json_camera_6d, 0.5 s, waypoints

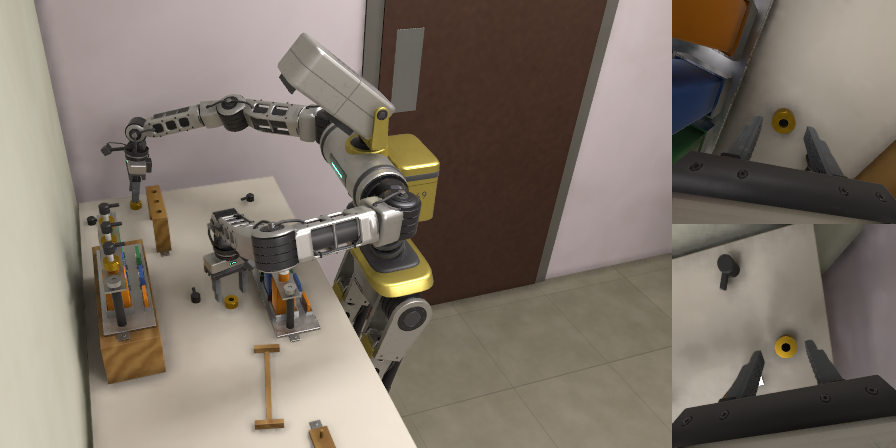R -612 -95 2038, -20 85 49, -34 -53 78, 57. L -264 170 1684, -4 83 56, -82 29 -49, 57. Base. Camera 1983, 3 -83 -56
{"right": {"position": [-0.612, -0.095, 2.038], "rotation": [-0.920, 0.015, -0.390, -0.338, -0.532, 0.777], "gripper": 0.057}, "left": {"position": [-0.264, 0.170, 1.684], "rotation": [0.571, 0.477, -0.668, -0.820, 0.294, -0.492], "gripper": 0.057}, "base": [0.000, 0.000, 0.000]}

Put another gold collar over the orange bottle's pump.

{"right": {"position": [-0.612, -0.095, 2.038], "rotation": [-0.921, 0.015, -0.390, -0.338, -0.532, 0.777], "gripper": 0.057}, "left": {"position": [-0.264, 0.193, 1.700], "rotation": [0.572, 0.476, -0.668, -0.819, 0.295, -0.492], "gripper": 0.057}, "base": [0.000, 0.000, 0.000]}
